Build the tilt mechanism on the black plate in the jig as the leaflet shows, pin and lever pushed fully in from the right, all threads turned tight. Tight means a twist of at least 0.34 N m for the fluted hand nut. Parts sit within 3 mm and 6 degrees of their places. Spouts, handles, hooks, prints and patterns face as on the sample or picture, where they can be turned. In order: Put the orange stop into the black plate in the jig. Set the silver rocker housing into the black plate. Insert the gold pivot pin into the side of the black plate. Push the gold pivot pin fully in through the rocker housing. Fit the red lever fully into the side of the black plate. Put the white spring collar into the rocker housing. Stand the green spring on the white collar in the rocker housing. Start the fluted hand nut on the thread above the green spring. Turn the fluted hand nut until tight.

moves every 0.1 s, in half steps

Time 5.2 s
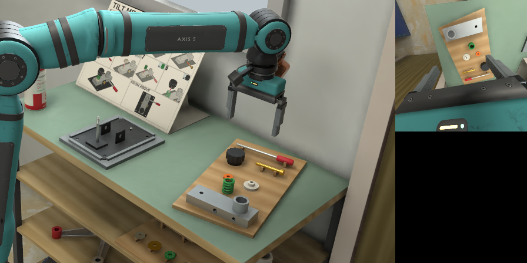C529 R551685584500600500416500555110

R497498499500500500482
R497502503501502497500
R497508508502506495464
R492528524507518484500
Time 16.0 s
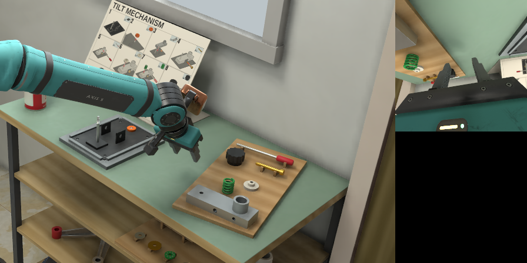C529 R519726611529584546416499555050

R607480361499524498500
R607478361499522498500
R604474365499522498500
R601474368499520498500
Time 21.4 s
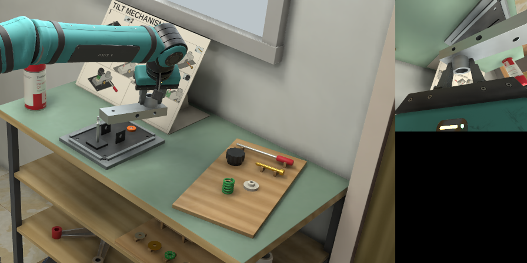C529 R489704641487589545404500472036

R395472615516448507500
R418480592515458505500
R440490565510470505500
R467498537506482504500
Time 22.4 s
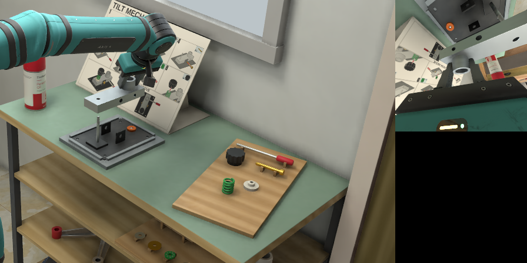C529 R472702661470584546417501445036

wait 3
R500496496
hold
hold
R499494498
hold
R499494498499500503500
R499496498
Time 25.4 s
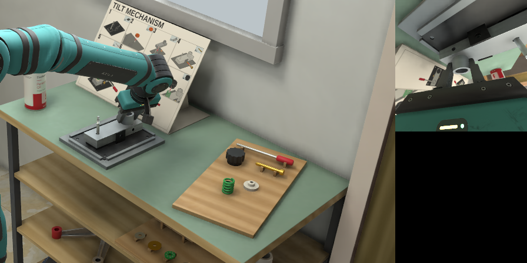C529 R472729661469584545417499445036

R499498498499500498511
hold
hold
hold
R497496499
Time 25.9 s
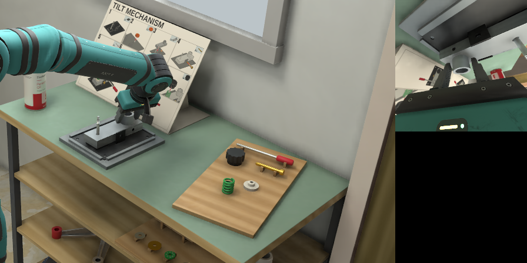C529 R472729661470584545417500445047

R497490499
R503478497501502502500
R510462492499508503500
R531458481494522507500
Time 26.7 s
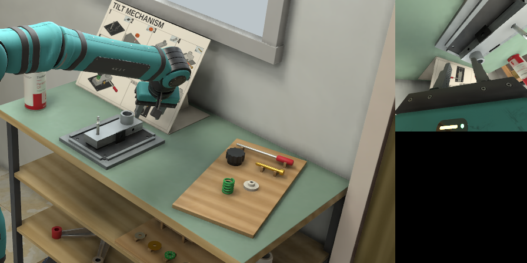C529 R490721652478586545403484482045

R650502428478598526500
R653506429480600525492
R655508430482600526500
R656510432486600525492
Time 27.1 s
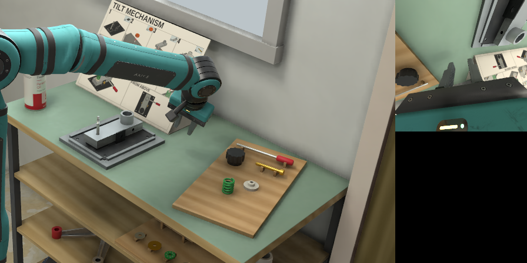C529 R516723640490589545414469541023

R656510432491602525500
R655510435492602524500
R655510435497602525500
R656512437499602524500
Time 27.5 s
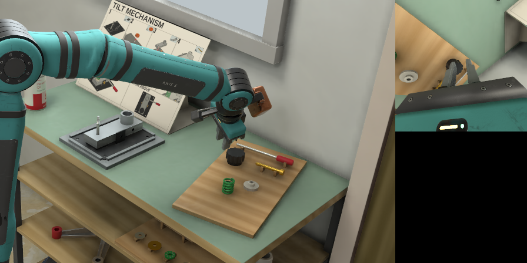C529 R543725628502590544458461582023

R657510436502602523500
R653510435506600521500
R647510438511596522500
R628512448511584517500
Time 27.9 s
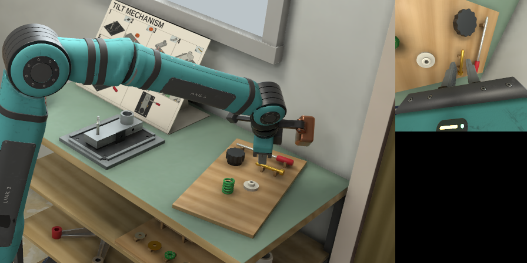C529 R569727617515589543516455588023

R599514463510564513500
R564516481505542507500
R532514494503522503500
R512508502
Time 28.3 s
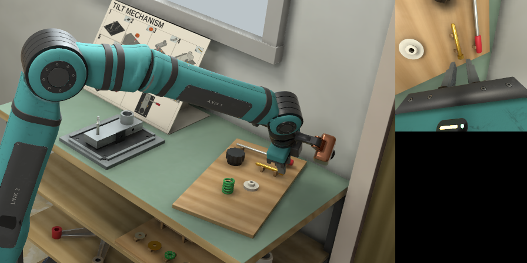C529 R581730614521589542540454579023

hold
hold
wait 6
R496498501
R497502503502500499500
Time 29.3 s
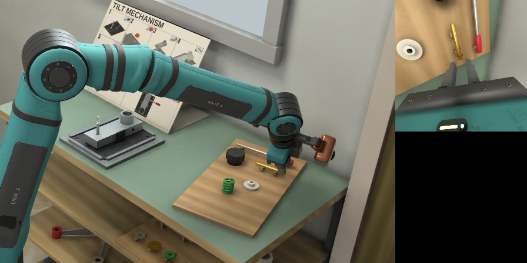C529 R581730614521588542540453579023

R498512507504500499500
R502522510
R505528513
R506528515
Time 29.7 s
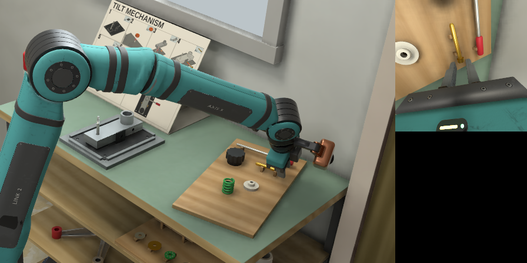C529 R582734616521588543539452578023

R504520511
R501512508
hold
hold
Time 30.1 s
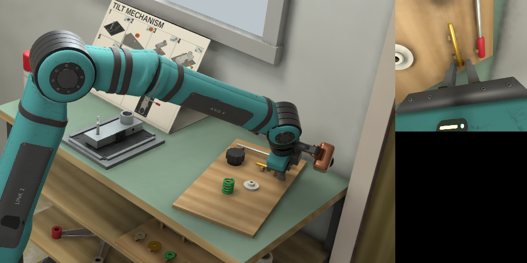C529 R582737618521588543539452578023

hold
R497496499502500499477
hold
hold
hold
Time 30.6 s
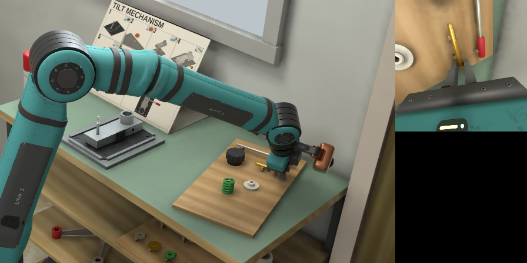C529 R582737618522587544539451578015

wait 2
R497494499
R497488499
R494476500
R484464502
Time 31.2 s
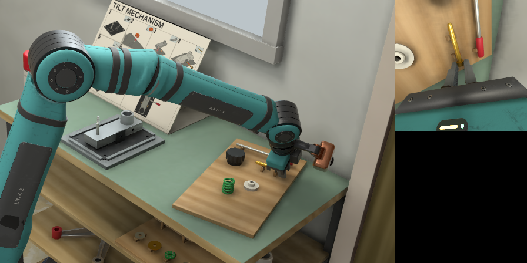C529 R582735618522587544539451578015

R457454504500502500500
R426450508498506501500
R390450511498508501500
R364450515498510501500
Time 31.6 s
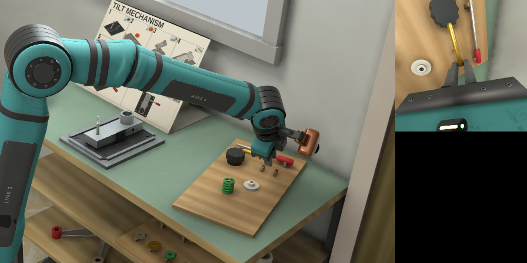C529 R569727619523588542542452577015

R348456517500512500500
R341464517500512500500
R339476518499512503500
R338486519499512503500
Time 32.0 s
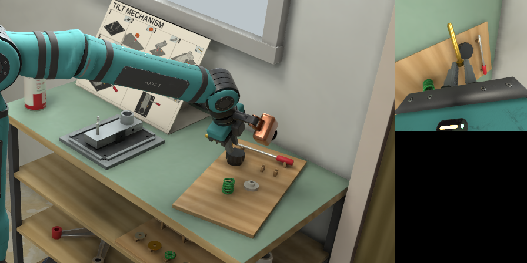C529 R542722623526588540548452574015

R338498519499512503500
R337508517500512500500
R339520518500512500500
R341530517501512502500
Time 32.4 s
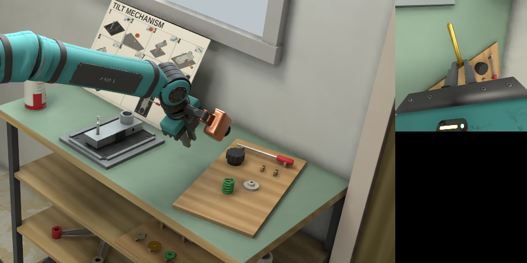C529 R514724626529588537553452570015

R350540516499510503500
R362544516499508503500
R387546514501506502500
R417542513501506502500
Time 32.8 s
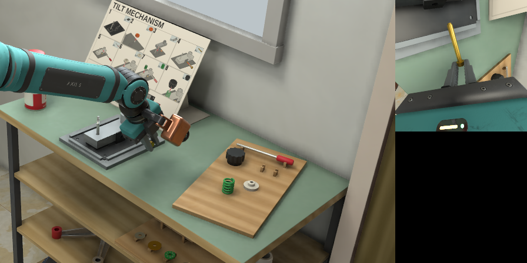C529 R491732629531588536557453567015

R452530510
R477516507
R493506503
hold
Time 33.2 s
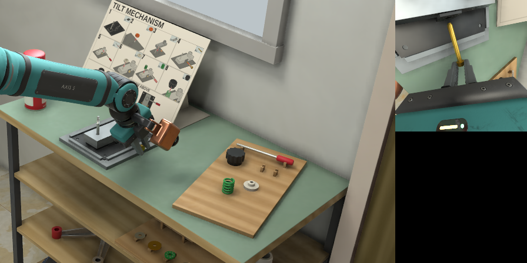C529 R487735630531588535559453566015

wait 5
R501498497
hold
hold
hold
hold
R497496499
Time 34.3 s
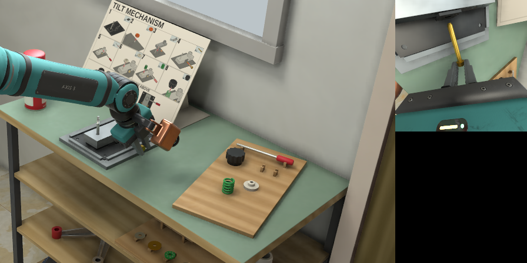C529 R487735630531588535559453566015

R494496502499502498500
R491496506
R488498509
R485498510
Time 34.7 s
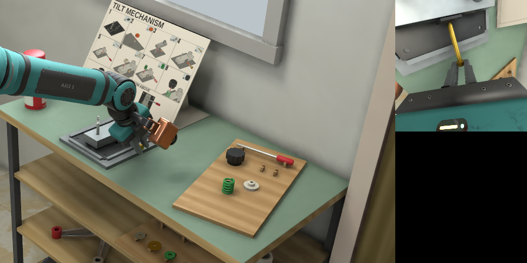C529 R486735631532588535559453566015

R485498510
R485498510
hold
R490498506
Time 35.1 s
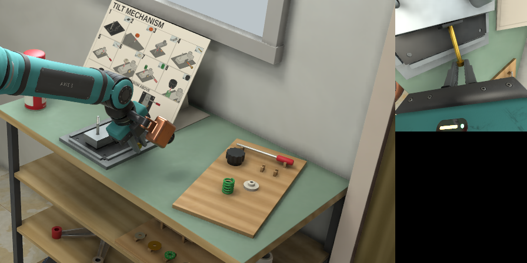C529 R485735632532588534559453566015

hold
hold
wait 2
R496498501
R497498499501498502510
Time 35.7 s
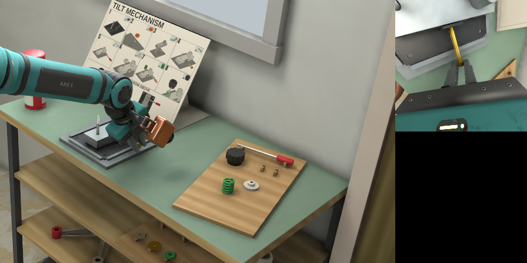C529 R484735632532588534559453566015

R499498498501500502507
hold
hold
hold
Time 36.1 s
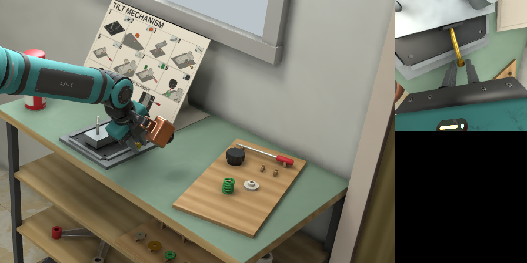C529 R484735633532588534559453566022

R504498494
R509498490
R512498487
R512498487
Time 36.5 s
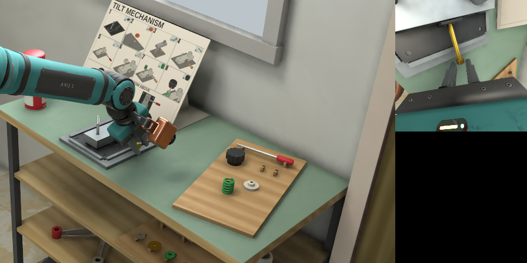C529 R486735631531588534559453566022

R509498490
hold
hold
R499498498502500499478
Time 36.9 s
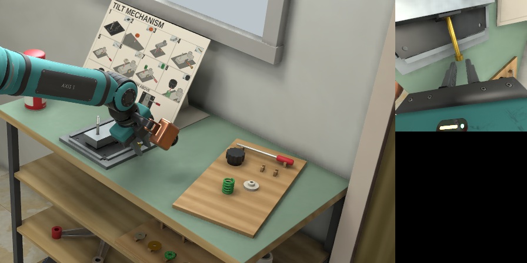C529 R487735630532588534559453566022

hold
hold
hold
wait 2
R498498501500498500500
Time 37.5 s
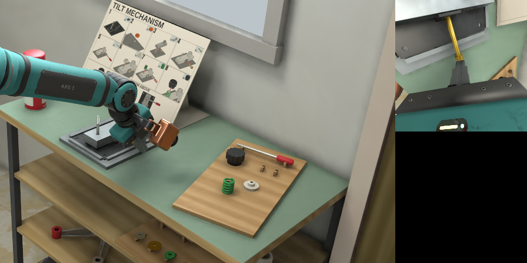C529 R487735630532588535559453565000

R499500503500496500500
R496500506
R494500507
R490498508
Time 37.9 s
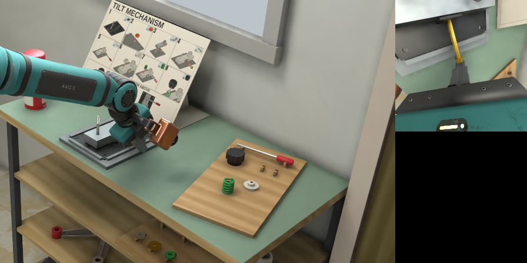C529 R487736631531588535558453566000

R491498506
R491498506
R490500506
R488500509
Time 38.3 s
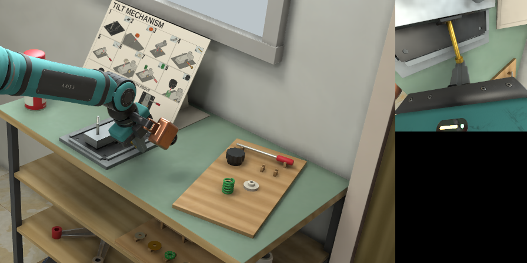C529 R486736632532588535558453566000

R485500510
R484498513
R484498513
R487498510
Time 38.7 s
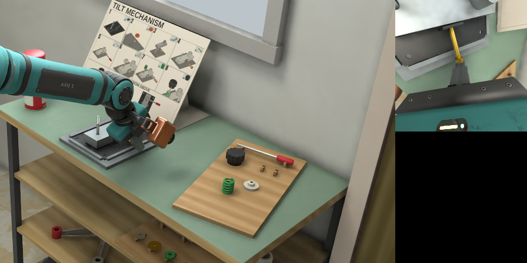C529 R485736633532588535558453566000

R490498506
R491498506
hold
hold
hold
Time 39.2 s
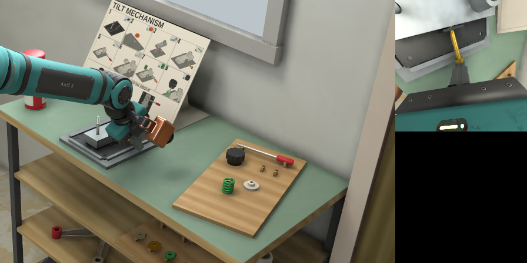C529 R484736634532588535558453566000

R491498504
R490498506
R482498514
R475498518
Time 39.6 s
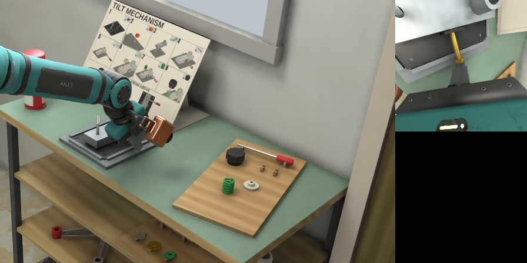C529 R483736634532588535558453566000

R470498523
R470498523
R476498520
R482498516
